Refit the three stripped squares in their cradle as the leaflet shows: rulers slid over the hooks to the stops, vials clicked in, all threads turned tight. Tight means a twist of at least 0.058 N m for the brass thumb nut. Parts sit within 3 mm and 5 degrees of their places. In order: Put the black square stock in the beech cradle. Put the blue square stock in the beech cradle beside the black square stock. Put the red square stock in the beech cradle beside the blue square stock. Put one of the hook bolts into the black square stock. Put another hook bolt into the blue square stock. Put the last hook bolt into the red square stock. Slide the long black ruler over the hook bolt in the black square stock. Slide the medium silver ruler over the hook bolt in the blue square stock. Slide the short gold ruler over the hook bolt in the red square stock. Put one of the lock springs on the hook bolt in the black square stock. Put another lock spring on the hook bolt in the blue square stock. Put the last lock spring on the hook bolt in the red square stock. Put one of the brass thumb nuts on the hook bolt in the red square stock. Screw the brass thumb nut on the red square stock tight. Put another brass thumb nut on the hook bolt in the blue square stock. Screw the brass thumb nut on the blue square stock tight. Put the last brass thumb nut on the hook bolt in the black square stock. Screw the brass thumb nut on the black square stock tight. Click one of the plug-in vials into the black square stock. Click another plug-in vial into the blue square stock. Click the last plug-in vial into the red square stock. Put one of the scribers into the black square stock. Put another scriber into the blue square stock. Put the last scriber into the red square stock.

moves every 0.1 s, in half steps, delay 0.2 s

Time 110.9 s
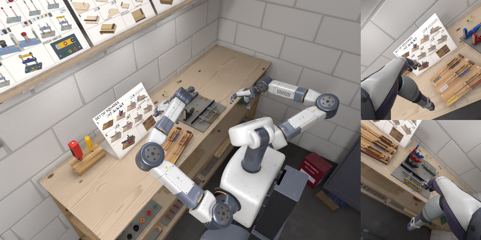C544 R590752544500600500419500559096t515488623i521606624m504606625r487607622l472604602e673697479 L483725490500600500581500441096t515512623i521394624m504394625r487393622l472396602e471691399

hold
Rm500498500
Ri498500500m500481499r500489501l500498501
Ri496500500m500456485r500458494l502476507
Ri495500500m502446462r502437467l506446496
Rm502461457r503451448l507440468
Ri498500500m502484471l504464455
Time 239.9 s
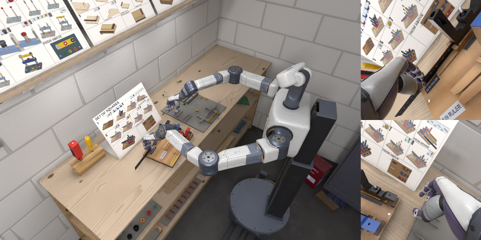C544 R485784568488597477410500544020t515522624i515571625m506544574r490540566l479539559e588737604 L453797499482596480578502437000t516460624i521446626m504448624r488451620l473450609e534743430

L514500523
L518502534
L518502534
L515502527
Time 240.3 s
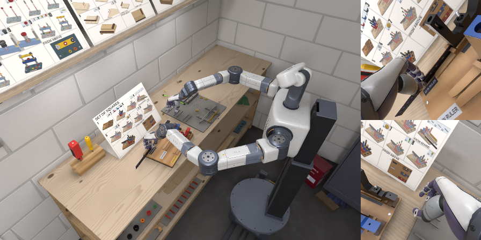C544 R484784567489597477410500544020t515522624i515571625m506544574r490540566l479539559e588737604 L455797502482596480578502437000t515460624i521446626m504448624r488451620l473450609e533743431

L512500521
L510498514
L509498516
L509498516
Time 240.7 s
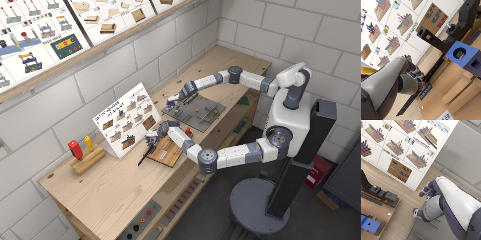C544 R484784567489597477410500544020t515522624i515571625m506544574r490540566l479539559e588737604 L457797506482596480578502437000t515460624i521446626m504448624r488451620l473450609e533743434

L509498516
hold
hold
L502500500
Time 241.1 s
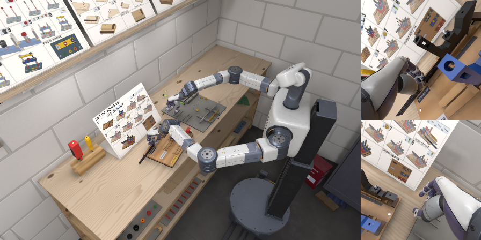C544 R484784568488597477410500544020t515522624i515571625m506544574r490540566l479539559e588737604 L458797509482596480578502437000t516460624i521446626m504448624r488451620l473450609e533743435

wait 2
Lt500494498i500506498m500501499
Lt500499500i500501500m500501500
Lt500502500i500498500m500498500r500498500l500498500
Lt500504500i499496500m500496500r500495500l500495500
Lt500508500i500491499m500491500r500492500l499485501
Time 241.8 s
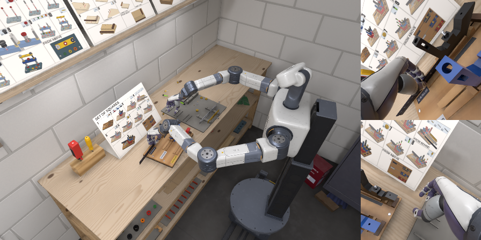C544 R484784567488597477410500544020t515522624i515571625m506544574r490540566l479539559e588737604 L458798509482596480578502437000t516461625i522445627m504448625r488451620l473450609e533743436

Lt500506500i500493499r500491501l500487500
Li500497499r500492501
hold
L496500491505500497500i500501500
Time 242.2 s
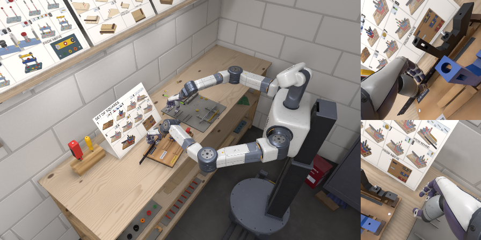C544 R485784567488597477410500544020t515522624i515571625m506544574r490540566l479539559e588737604 L459797509482596480578501437014t515467624i521437625m504439625r488441621l472437610e533743435

L490500480513500494500
L486500469520498490500
L484502466523500488500t499500500
L485500471520500492500
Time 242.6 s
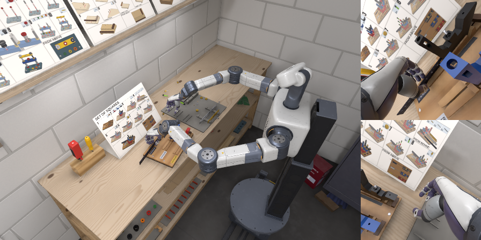C544 R485784568488597477410500544020t515522624i515571625m506544574r490540566l479539559e588737604 L458797507484598485578503437015t516468624i521438625m504438625r488438621l473435609e533744432

hold
hold
Lm500500501
Lt500495500i500505500m500504501r500504500l500505500
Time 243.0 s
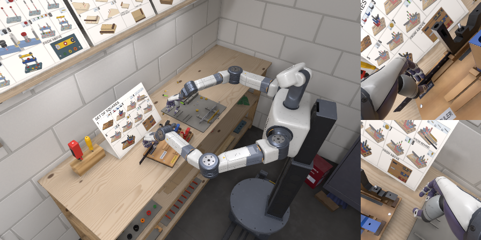C544 R485784567488597477410500544020t515522624i515571625m506544574r490540566l479539559e588737604 L455798503489599496578506438015t515468624i521438625m504438625r488438621l473435609e534746428

hold
Lt500495500i500505500m500506500r500504500l500505500
Lt500495500i500505500m500506499r500504500l500505500
Lt500496500i500505500m500506500r500504500l500505500
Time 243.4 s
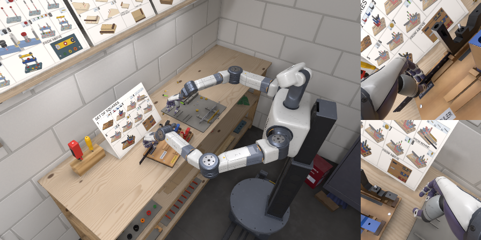C544 R485784567488597477410500544020t515522624i515571625m506544574r490540566l479539559e588737604 L456798503489599495578506438007t515464624i521442625m504442626r488442621l473440609e534746429

Lt500495500i500501500m500505500r500505500l500505500
L503500507t500497499i500503499m500500499r500507500l500505500
L509502518t501492497i499506498m500500499r500505500
L515502529t502487495i499509497m500502498
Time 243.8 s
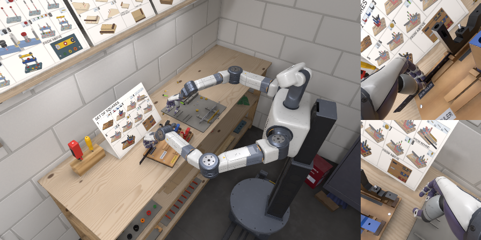C544 R485784567488597477410500544020t515522624i515571625m506544574r490540566l479539559e588737604 L456797503489599495578506438000t515460625i521444626m504448626r488447622l472446609e534746429

L518502534m500503498e495494515
L518500534t501487495i499510496m500504498r500502500l500502500
L518500534
L515500529r500502499
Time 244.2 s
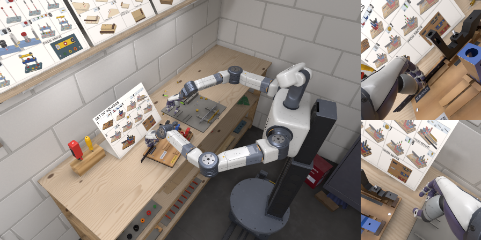C544 R485784567488597477410500544020t515522624i515571625m506544574r490540566l479539559e588737604 L458798508489599495578506438000t515459624i521445626m504447625r488451622l472449609e534745431

L512500523500500498500r500503499
L508500514
L506500511
L506500509
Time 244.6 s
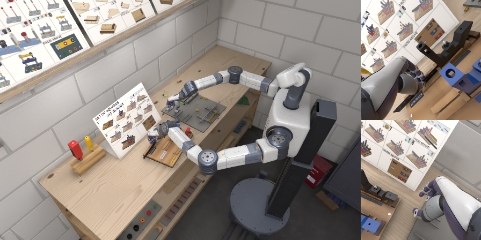C544 R485784567488597477410500544020t515522624i515571625m506544574r490540566l479539559e588737604 L461798514490599495578505438000t515459624i520445626m504448625r487452622l472451609e533745434

hold
hold
hold
Lt501490497i500507498m500502500r501502499
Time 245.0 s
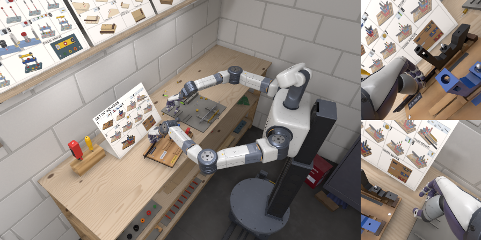C544 R484784567488597477410500544020t515522624i515571625m506544574r490540566l479539559e588737604 L461798515490599495579505438000t514459624i520445626m504448625r487452622l472451609e533745434

Lt500497499i500502499m500501500r500501500
Lt500501500i500499500m500499500r500499500l500499500
Lt500503500i500497500m500497500r500496500l500496500
Lt500505500i500495500m500495500r499493501l500495500
Lt501509500i500492499m500490500r500486499l500485500
Lt501507500i500494500m500492500r501489499
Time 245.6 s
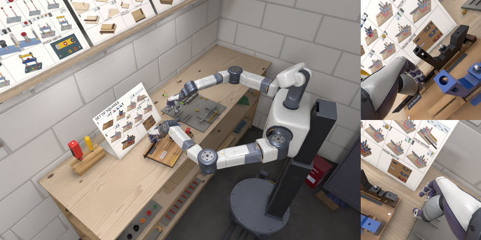C544 R485784568488597477410500544020t515522624i515571625m506544574r490540566l479539559e588737604 L462798515490599496578505438004t514462624i520442626m504445625r487448622l472447609e533745435

Li500497500r501493499l500492500
Ll500497500
hold
L500498500
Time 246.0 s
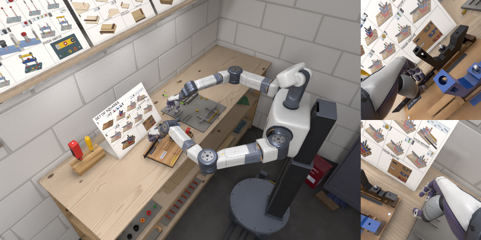C544 R485784567488597477410500544020t515522624i515571625m506544574r490540566l479539559e588737604 L462798515490599496578505438018t515469624i520436625m504437625r487436621l472434609e533745435

L500492500
L500482500
L500466500
L500456500
L500464500i501501500
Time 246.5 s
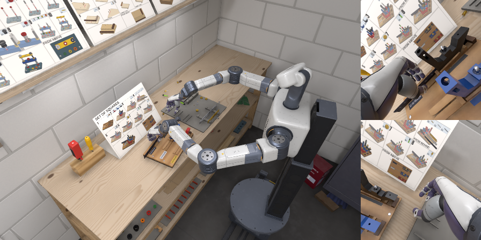C544 R485784567488597477410500544020t515522624i515571625m506544574r490540566l479539559e588737604 L462795515490599495578505438018t515469624i520436625m504437625r487436621l472434609e533744434

L500484500
hold
hold
hold
